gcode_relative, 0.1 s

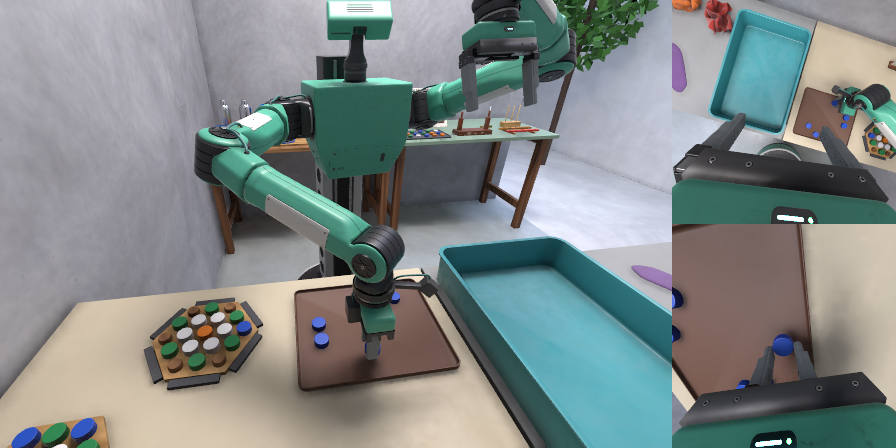R 726 -216 829, 0 0 -100, 99 -16 0, 29. L 621 60 1230, 39 1 -92, -4 -100 -3, 110. Base. Camera 1081 -391 1313, -83 26 -50, 30 95 -1

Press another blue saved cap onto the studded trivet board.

T1 G91 G1 X-8.9 Y-20.2 Z3.3 A0.0 B0.0 C0.0 S0.3
T2 G91 G1 X-0.2 Y-0.7 Z0.1
